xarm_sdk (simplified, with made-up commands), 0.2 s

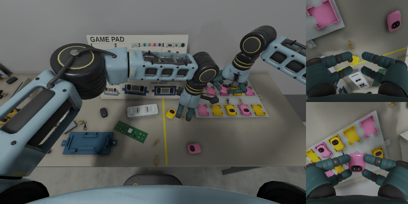R 479 -301 882, 0 0 -100, 43 90 0, 22, tips 19 -19 107, 19 19 107, -19 18 106, -19 -19 107. L 391 -126 847, -8 7 -99, -94 32 10, 17, tips 18 16 109, 19 -17 109, -19 -17 109, -19 17 109. Base. Head 0 56. Camera 125 -2 1319, 56 0 -83, 0 -100 0
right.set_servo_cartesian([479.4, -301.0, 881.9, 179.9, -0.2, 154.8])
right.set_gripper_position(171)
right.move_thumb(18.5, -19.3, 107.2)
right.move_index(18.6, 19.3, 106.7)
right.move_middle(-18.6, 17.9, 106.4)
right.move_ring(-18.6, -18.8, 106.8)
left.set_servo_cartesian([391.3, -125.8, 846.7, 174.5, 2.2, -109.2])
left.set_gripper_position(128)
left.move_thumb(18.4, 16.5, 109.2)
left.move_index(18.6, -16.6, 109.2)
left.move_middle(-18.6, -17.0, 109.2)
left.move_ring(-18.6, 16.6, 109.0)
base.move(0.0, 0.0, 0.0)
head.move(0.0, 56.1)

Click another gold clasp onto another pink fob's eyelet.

right.set_gripper_position(57)
right.move_thumb(18.5, -11.3, 102.2)
right.move_index(18.6, 4.4, 94.8)
right.move_middle(-18.6, 4.3, 96.5)
right.move_ring(-18.6, -4.0, 96.7)
left.set_servo_cartesian([392.6, -128.6, 846.0, 175.9, -2.1, -139.8])
left.move_thumb(18.4, 15.9, 109.0)
left.move_index(18.6, -16.1, 108.8)
left.move_middle(-18.6, -17.7, 109.4)
left.move_ring(-18.6, 17.4, 109.2)
base.move(0.0, 0.1, 0.0)
head.move(-0.1, 56.0)
